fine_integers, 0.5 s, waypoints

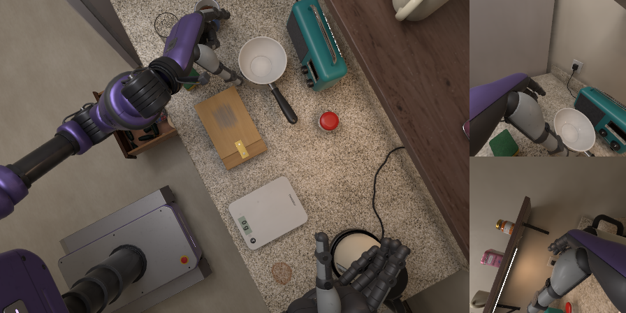R 899 -117 346, 63 75 17, 77 -59 -23, 168, tips 26 -18 216, 37 182 218, 7 183 219, -22 184 213, -49 181 180. L 882 493 156, 63 -19 -75, -29 -96 -1, 121, tips 26 18 216, 26 -182 217, 11 -76 130, -17 -71 115, -37 -68 104. Camera 725 160 1074, 2 5 -100, 89 -46 0
89925,-11735,34617,-15441,-5076,-16429,16800,2617,-1849,21619,3687,18234,21832,694,18310,21929,-2193,18380,21281,-4910,18072,18004,88178,49252,15567,28229,-4322,10660,12140,2632,1842,21615,2606,-18205,21700,1061,-7630,12995,-1710,-7054,11505,-3702,-6847,10404

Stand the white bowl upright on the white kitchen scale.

89906,-11732,34631,-15425,-5090,-16435,16800,2614,-1848,21619,3689,18234,21832,692,18310,21929,-2195,18379,21282,-4911,18071,18004,91708,45190,15443,27683,-5823,9905,12106,2647,1798,21663,2615,-18137,21747,1059,-7632,13008,-1723,-7059,11526,-3673,-6896,10372
